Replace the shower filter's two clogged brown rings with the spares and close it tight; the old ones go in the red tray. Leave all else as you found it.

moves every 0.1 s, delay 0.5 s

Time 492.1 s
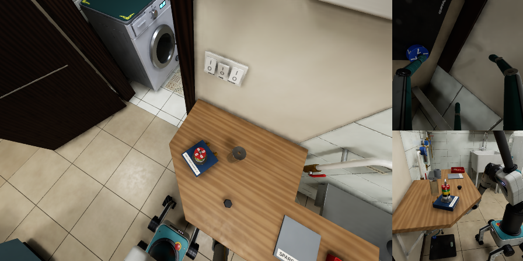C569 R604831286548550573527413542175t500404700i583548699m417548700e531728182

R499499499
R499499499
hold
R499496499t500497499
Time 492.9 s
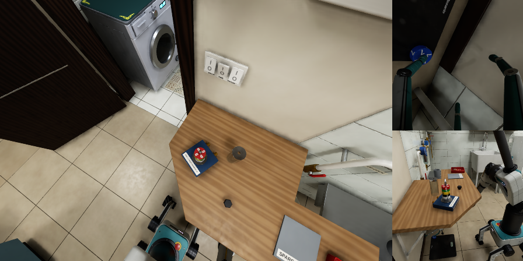C569 R605834286547550573527413542175t500406701i583548699m417548700e538725185

Rt500495498
hold
hold
hold
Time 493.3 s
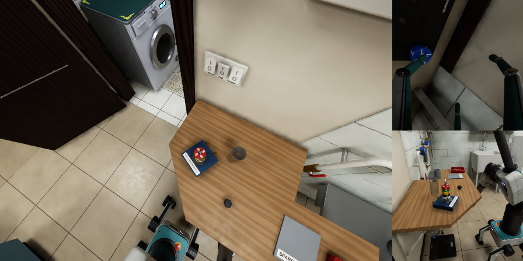C569 R605834285548550572527413542175t500405700i583548699m417548700e538725185

Rt500495499
R496497498
R494497495500500501500
R490497493t500495498
R487497491
R486496489t500494497
R486495488500500501500
R487496485499500501500
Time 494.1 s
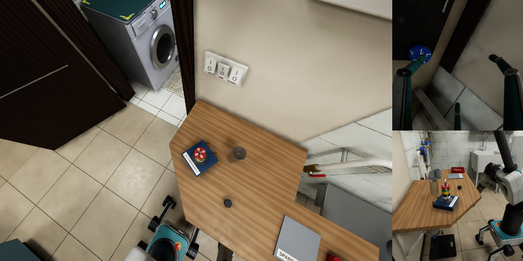C569 R605834286547550572527413542175t500404700i583548699m417548700e538725185

R487497482498500501500t500494498
R486499479496500501500t500496499e452504510
R484500479495500502500e455501512
R483500481495500503500t500498499
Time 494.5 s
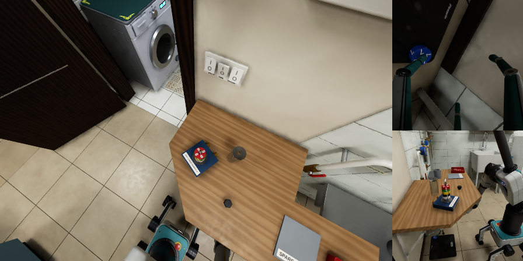C569 R602834284547551572528414542175t500404700i583548699m417548700e533728180

R483501481495501503500t500499500
R484501482495501503500t500499500
R485501483495501503500t500500501
R485501483495500503500
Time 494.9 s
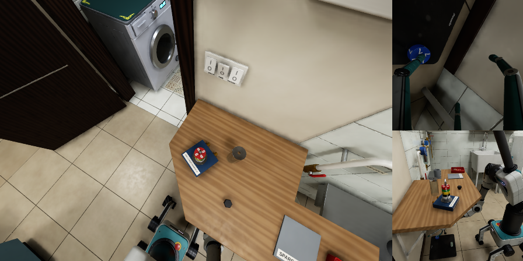C569 R598834279546553571529415544175t500401698i583548699m417548700e519731180

R485501482495500503500t500500499
R484501480495500503500t500500499
R484501479495501502500t500500499
R485501478495501502500t500501500
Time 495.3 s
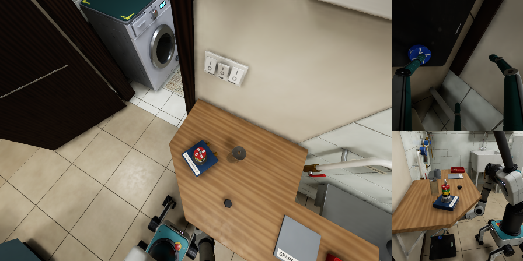C569 R593835273544559568532419549175t500401699i583548699m417548700e506731183

R484501479495500503500e483500493
R485501479495500503500t500501501e485501489
R484501479495500503500e486502485
R485500480496500503500e487502485
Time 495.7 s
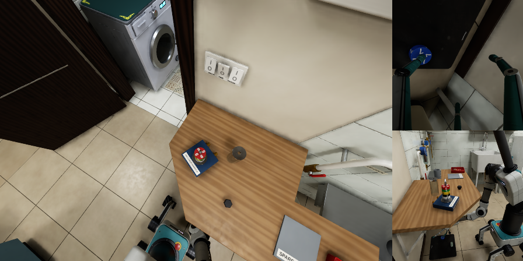C569 R588836267541564565535423553175t500402699i583548699m417548700e499730184

R484501479495500503500e488502483
R485501481496500503500e490502484
R488501484496500502500e493501487
R492500489497500501500e496501491
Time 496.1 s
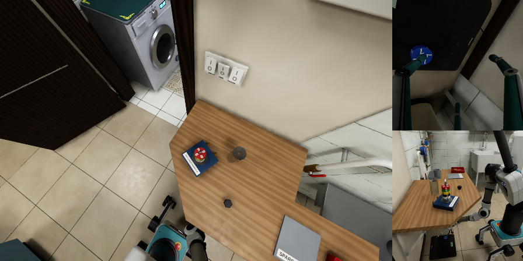C569 R583837260539569561538427557175t500404699i583548699m417548700e492730182

R496499494
hold
hold
hold
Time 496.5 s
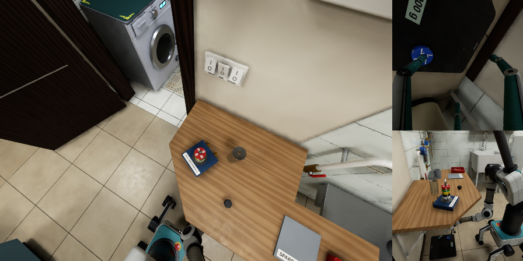C569 R578838254537573558540432561175t500404700i583548699m417548700e487730177

hold
hold
hold
R502500499
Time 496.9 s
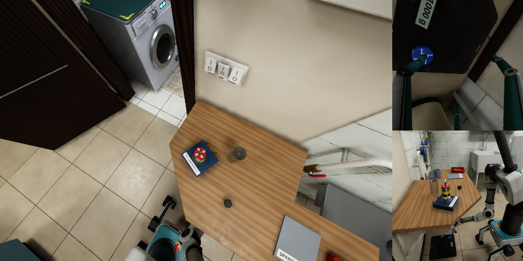C569 R577838252536574556541433562175t500404700i583548699m417548700e486731174

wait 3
R501498499
R501492499t500499499e500501496
R500486499500500500500t500502499i497498500m502499500e498501492
R497485497496500503500t500508500i492496500m507496500e496500494
R495488495492500505500t500513500i489494500m510494500e498500498
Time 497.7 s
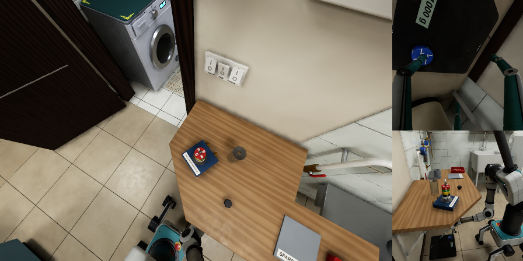C569 R577838251536574556541433562175t500404700i583548699m417548700e486731174

R494493492489500507500t500512500i490494500m509495500e501500501
R493496491487501508500t500512500i490494500m509495500e504501502
R493500490485501510500t500512500i490494500m509495500e511502504
R493504490483500511500t500512500i490494500m509495499e518503505
R493507488481500512500t500512500i489494500m509495500e525504506
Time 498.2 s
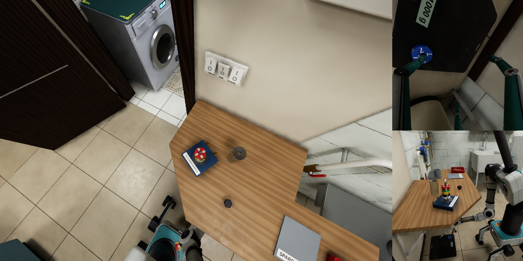C569 R578836251536575556541434563171t500407699i579545700m420546700e485731172

R493509488481500512500t500512500i489494500m510494500e530504506
R493509488480500512500t500512500i489494500m511494500e535504507
R493510488480500512500t500512500i489494500m510494500e538503510
R494513489482500512500t500512500i489494500m510494500
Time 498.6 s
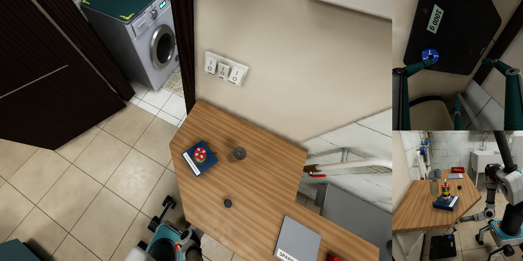C569 R575835248529584545546446571139t500425700i565537699m433539700e486731172

R495516489484500511500t500512500i490494500m510494500
R496518491486500510500t500512500i490494500m510494500
R496517492487500509500t500511500i490494500m510494500
R497512495490500506500t500505500i496497500m510494500
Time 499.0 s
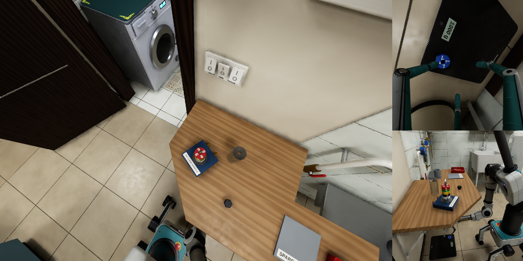C569 R572839243517595527552468579108t500441699i551530699m446531700e493732174

R498506497t500503500i496498500m504498500
Rm504498500
Rt500510498i488493498m511494498
Rt500501500i499499500m502499500
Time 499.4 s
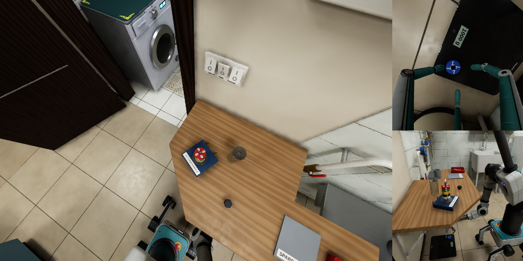C569 R569844239505599509555490583077t500457700i538522699m458524700e503732178

hold
R500503499
R500510499
R500518499i501501500
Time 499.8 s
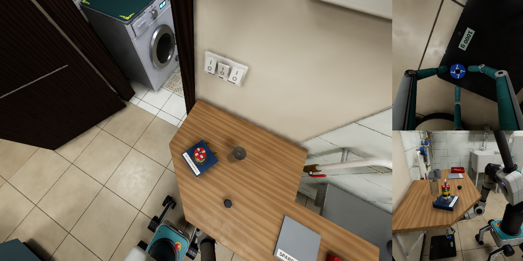C569 R568848237500600500555500584062t500463700i532519700m467519700e509731183

R500521500
R500519500t500505500i496498500m504497500
R499513501
R499507500t500505500m504498500
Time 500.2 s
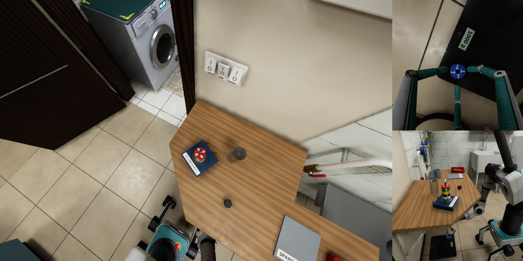C569 R568848237500600500555500584058t500464699i530517699m469518700e509731183

Rt500505500i496497500m505498500
Rt500505500i496497500m505498500
Rt500506498i493496498m507496498
Rt500520494i475486491m525486491
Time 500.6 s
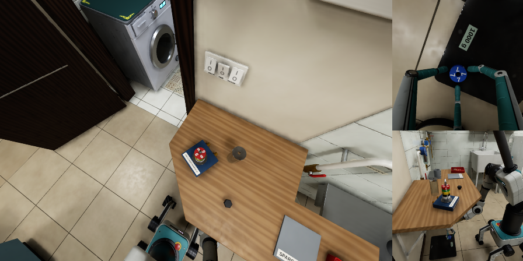C569 R568854237500600500555500584057t500465700i530518699m469518700e513730185

Rt500531488i461477482m539477482
R500497500t500533488i458475480m541476481
R500492500t500531489
R499485499i458474480
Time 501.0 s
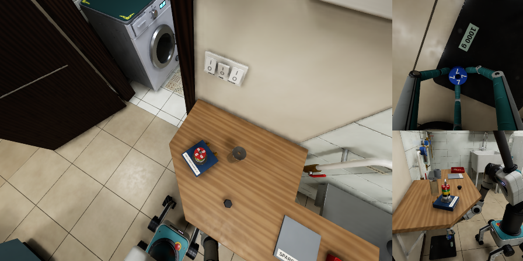C569 R568856237500600500555500584044t500472700i525514700m475514700e515729186

R498472492t500529490m540478482
R497460485i459475481
R497458477
R498461473
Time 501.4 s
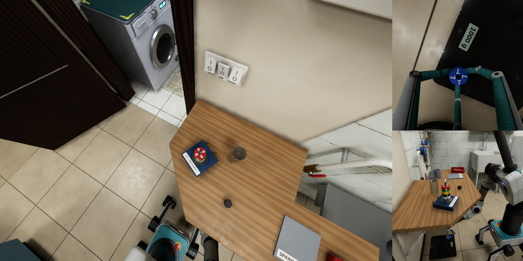C569 R568856237500600500555500584038t500476697i523514699m478513699e515729186

R500467471t500528490i460475481m539479482
R500471472
R501479479
Rt500529490i458475480m540478482
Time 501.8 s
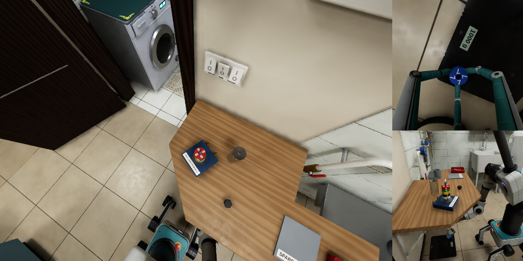C569 R568850235500600500555500584038t500476698i523514699m478513699e509731182

hold
hold
hold
Ri459475481m540479482
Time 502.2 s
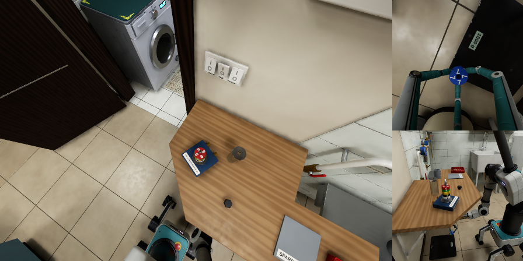C569 R568839227500600500555500584038t500476698i524514699m478513698e501733174

R500498501
R502497502500499500500
R506495505500499499500e510501499
R511492509500498498500t500528491i459476482m539480483e517502496
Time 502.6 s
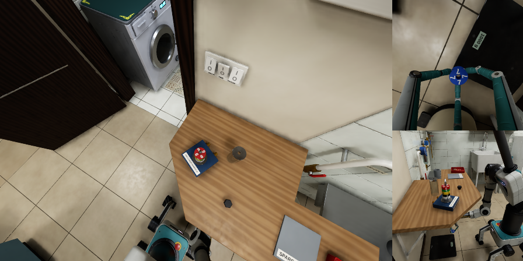C569 R568836224500600500555500584038t500476698i524514699m478513698e499733172

R514489514501498498500e524502493
R516487518501497497500e530502490
R514486521501496497500e534502487
R509487523501495496500t500527491i460477482m538480483e536502484
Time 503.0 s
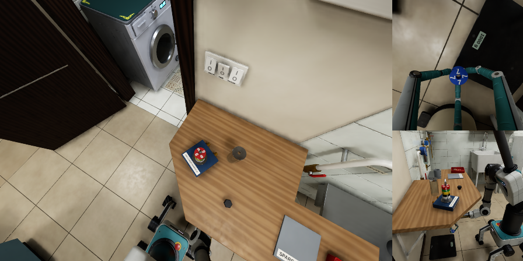C569 R568836224500600500555500584038t500476698i524514699m478513698e499733172

R501489522501493496500e536501480
R493492521502491496500e536500475
R486495516502487496500i459476481e537498470
R480499510503482495500e540496464
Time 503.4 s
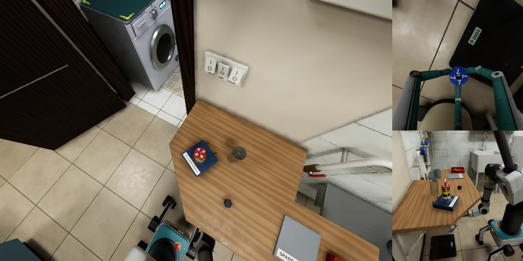C569 R573833229502600501552498585038t500476698i524514699m479514698e505734170

R478503501503475495500e544493459
R480506493503468495500e550488454
R484508484503462496500e554483453
R488509476503458497500m539480483e556478453
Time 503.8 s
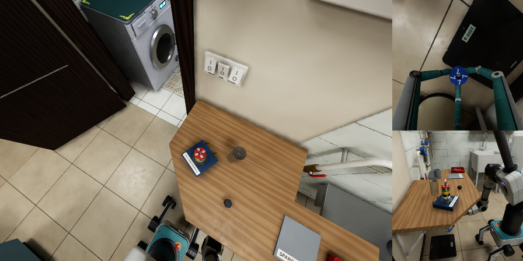C569 R573830236507600502546495589038t500476698i524514699m479514698e515734164

R491509469504457497500e555473454
R492509463504457498500e553470455
R493508459504459498500e549467458
R493507456504462499500e545466462
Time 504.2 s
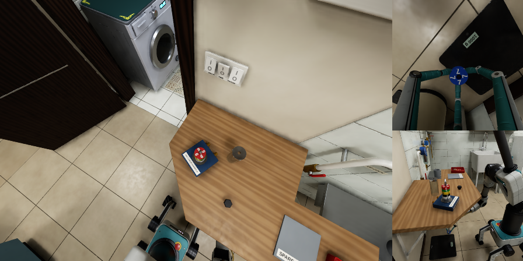C569 R568831237512599507520491598038t500476698i524514699m479514698e528733151

R493507453504466500500e539466465
R494506453503470500500e533467469
R494505455503475500500e527470474
R495503459502479500500e522474479
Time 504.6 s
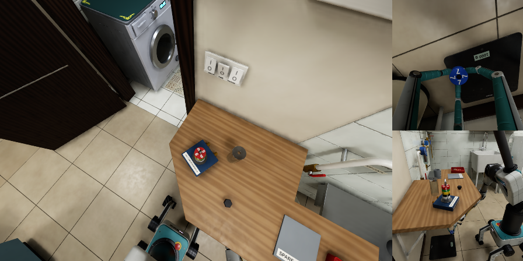C569 R565834229511598516474488596038t500476698i524514699m479514698e545725137

R496502466502484500500e517479484
R497501475501489501500
R498499486501493500500
R499499493i459477481m539481483
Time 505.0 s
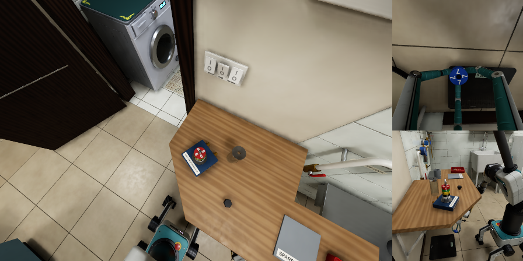C569 R562837215504597522441485579038t500476698i524514699m479514698e558715125

hold
R500499499500500500500
hold
hold
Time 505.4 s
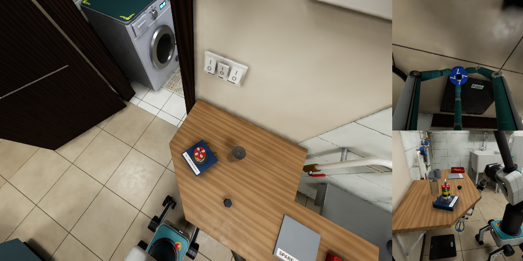C569 R561838205500597525428483567038t500476698i524514699m479514698e564708119

R507493486495500500500t501526492i458477481
R515487472491500500500
R522482460487501500500
R524481455485501500500
R525481454484501500500
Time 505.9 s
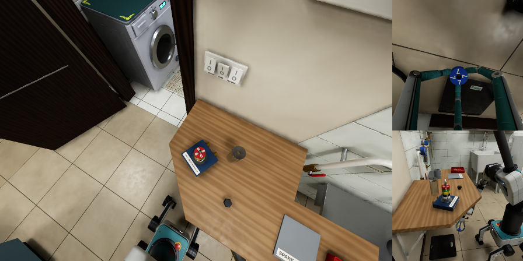C569 R560838204500597525426483566038t500476698i524514699m479514698e564707118

R525481454485500500500
R522481452489500500500t501525492i459478481m538481483
R519482449
R517482447
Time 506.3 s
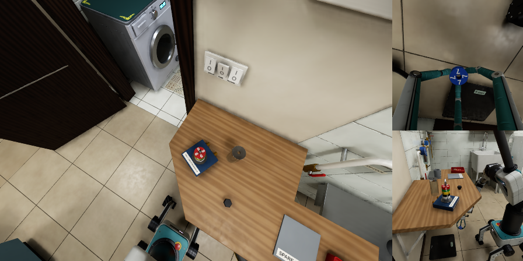C569 R565835195500599516427489567038t500476698i524514699m479514698e569702117

R517482447t501526492i457477479m539480482
R517482447t501526492i456476478m540480482
R516483446
R513484447t501526492i458477480
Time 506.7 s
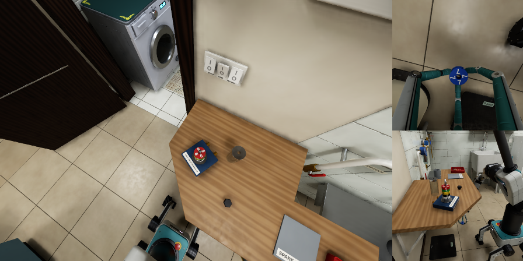C569 R572830180500600502427499568038t500476698i524514699m479514698e576693115

R509486447
R506487447
R505488447t501526492m539481483
R505488447
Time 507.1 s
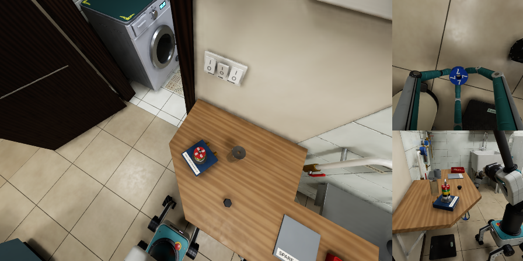C569 R578825163500600500427500569038t500476698i524514699m478513698e581680109

R505488449
R503491462t501525492
hold
hold
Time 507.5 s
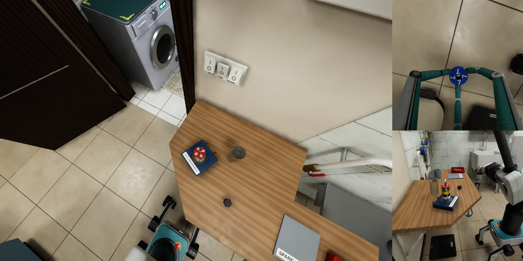C569 R581821146500600500427500569038t500476698i524514699m478514698e584667105

R499497497
Rt501526492i457476479m540481482
hold
hold
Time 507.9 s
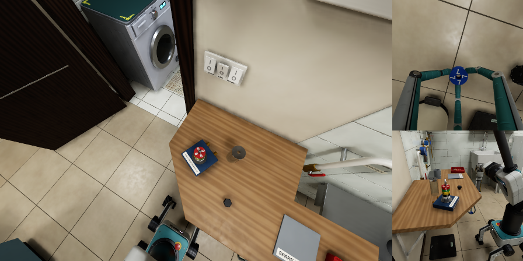C569 R583818132500600500427500569038t500476698i524514699m478513698e585658104

hold
R500498500500499500500
R501498501500498500500t501525493i458477480m539482483
R502497502500496500500
R503496502500495500500
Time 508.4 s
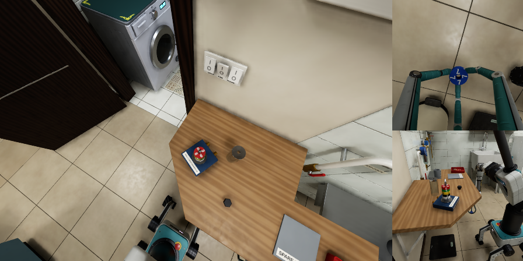C569 R582818131500600500427500568038t500476698i524514699m478514698e586657104

R503496503500492500500t501524493i459478481m537483484e504499506
R504495504500490499500t501522494i461479483m535484486e505498507
R504495505500488499500t501521495i463480484m534485487e506498509
R504493505500485500500t501520494i464481484m532486487
R502492505500481500500t501518495i465482485m531487488
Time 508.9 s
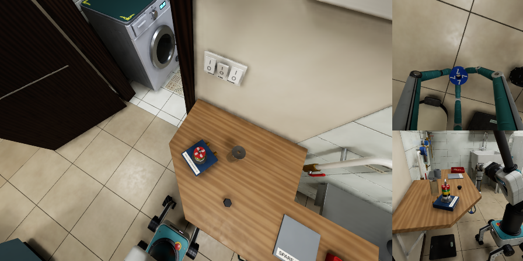C569 R583817132500600500425500567038t500476698i524514699m478514698e586657104

R499490503500472500500t501516496i468484487m528489490
R492488495500461500500t501516496i470484488m527489491
R488488485500456500500t501515496i471485488m526490491
R486489475500459500500t501514496i471485489
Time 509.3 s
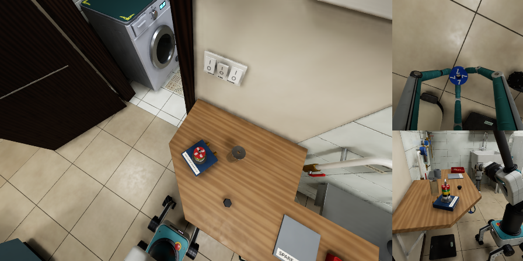C569 R584816133500600500419500558039t500476699i524514699m478514699e587656106

R486491470500466500500t501514496i472486489m525491492
R488492468500472500500t501515496i471485489
R490493469500477500500t501515496m526490491
R493494471500481501500
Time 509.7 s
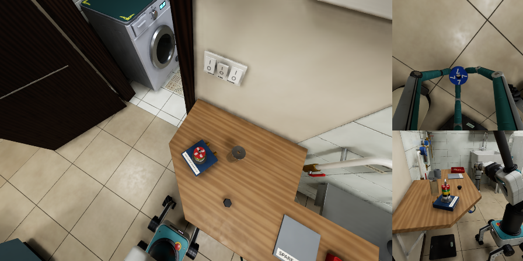C569 R584814133500600500405500530039t500476699i524514699m478514699e589654108

R494495473500484501500
R496495475500486501500
R497495476500487500500
R498495478500489500500
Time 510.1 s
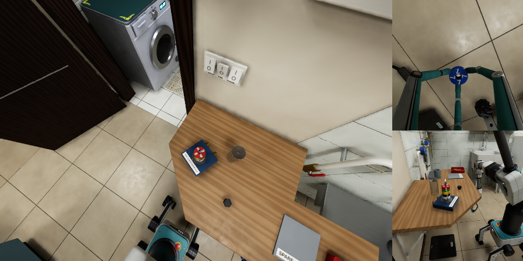C569 R580811125500600500400500492039t500476699i524514699m478514699e589650108

R499495480500490500500
R499496481500491501500
R499496482500492501500
R500496484500492500500
